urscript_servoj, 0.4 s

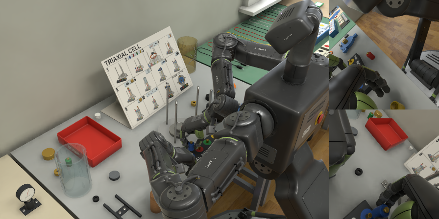R joints 93 -13 -101 118 54 -93 113, 264 149 74, -1 -2 -100, 94 34 -2, 14, tips 15 31 124, 24 61 125, 6 59 125, -10 43 56, -22 42 51. L joints 70 103 -88 139 118 -64 -77, 191 280 65, -2 0 -100, 19 98 -1, 33, tips 15 -23 125, 23 -71 125, 6 -71 125, -10 -41 66, -22 -39 59. Torso joints 361. Base. Camera -288 909 965, 53 -59 -62, -74 -67 1
servoj([1.6158, -0.2238, -1.7574, 2.0566, 0.9371, -1.6302, 1.9702]) # right
rq_move(217) # right
set_thumb([0.015, 0.031, 0.124]) # right
set_index([0.024, 0.061, 0.125]) # right
set_middle([0.006, 0.059, 0.125]) # right
set_ring([-0.010, 0.043, 0.056]) # right
set_little([-0.022, 0.042, 0.051]) # right
servoj([1.2293, 1.7982, -1.5366, 2.4215, 2.0530, -1.1101, -1.3484]) # left
rq_move(169) # left
set_thumb([0.015, -0.023, 0.125]) # left
set_index([0.023, -0.071, 0.125]) # left
set_middle([0.006, -0.071, 0.125]) # left
set_ring([-0.010, -0.041, 0.066]) # left
set_little([-0.022, -0.039, 0.059]) # left
set_torso([0.361])
set_base([0.000, 0.000, 0.0000])

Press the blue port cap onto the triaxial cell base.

servoj([1.5539, -0.2208, -1.7720, 2.0518, 0.8797, -1.6561, 1.9579]) # right
rq_move(255) # right
set_thumb([0.016, 0.041, 0.121]) # right
set_index([0.023, 0.055, 0.123]) # right
set_middle([0.006, 0.053, 0.123]) # right
servoj([1.2422, 1.7960, -1.5540, 2.4194, 2.0468, -1.1086, -1.3496]) # left
rq_move(168) # left
set_ring([-0.010, -0.040, 0.065]) # left
set_little([-0.021, -0.039, 0.058]) # left
set_torso([0.363])
set_base([0.000, 0.000, 0.0001])
